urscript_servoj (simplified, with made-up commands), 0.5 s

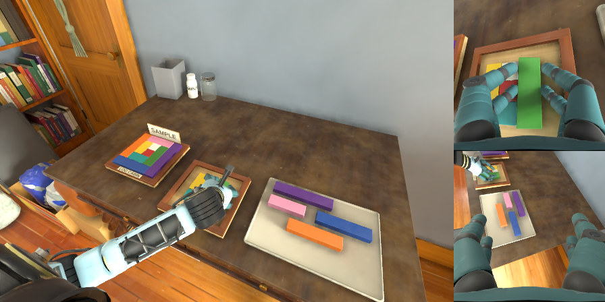R joints 59 60 -24 87 -70 89 -142, 535 -284 344, 32 73 -60, 94 -30 14, 112, tips 19 -66 131, 19 66 131, -19 66 131, -19 -66 131. L joints 1 33 -28 126 -9 -81 122, 491 236 49, 71 22 -67, 1 -95 -31, 31, tips 19 24 131, 19 -24 131, -19 -24 131, -19 24 131. Torso joints 655. Base. Camera 128 36 582, 66 32 -67, 44 -90 0
right: servoj([1.0282, 1.0531, -0.4265, 1.5213, -1.2199, 1.5467, -2.4757])
right: rq_move(0)
right: set_thumb([0.019, -0.066, 0.131])
right: set_index([0.019, 0.066, 0.131])
right: set_middle([-0.019, 0.066, 0.131])
right: set_ring([-0.019, -0.066, 0.131])
left: servoj([0.0259, 0.5765, -0.4836, 2.1967, -0.1631, -1.4089, 2.1255])
left: rq_move(184)
left: set_thumb([0.019, 0.024, 0.131])
left: set_index([0.019, -0.024, 0.131])
left: set_middle([-0.019, -0.024, 0.131])
left: set_ring([-0.019, 0.024, 0.131])
set_torso([0.655])
set_base([0.000, 0.000, 0.0000])

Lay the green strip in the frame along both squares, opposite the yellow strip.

left: servoj([0.0290, 0.5764, -0.4804, 2.1964, -0.1586, -1.4101, 2.1223])
left: rq_move(148)
left: set_thumb([0.019, 0.032, 0.131])
left: set_index([0.019, -0.032, 0.131])
left: set_middle([-0.019, -0.026, 0.129])
left: set_ring([-0.019, 0.026, 0.130])
